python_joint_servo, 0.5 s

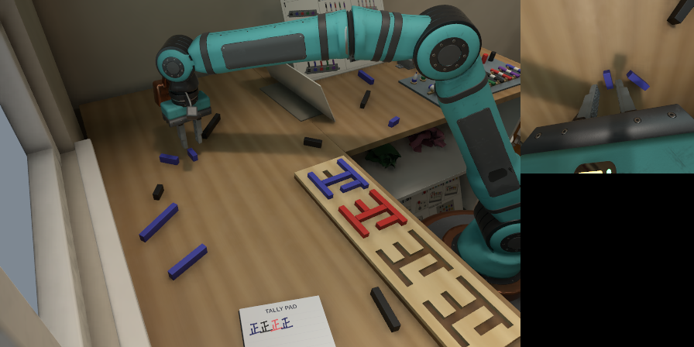R joints -36 28 72 0 79 51, 767 514 58, 0 0 -100, 25 97 0, 30. Base. Camera 92 987 644, 51 -56 -66, -74 -67 -1
arm.servo_j([-0.629, 0.494, 1.259, 0.000, 1.385, 0.882])
arm.gripper.move(0.030)
base.move(0.000, 0.000, 0.000)

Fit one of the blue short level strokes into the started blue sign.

arm.servo_j([-0.628, 0.502, 1.267, -0.001, 1.364, 0.881])
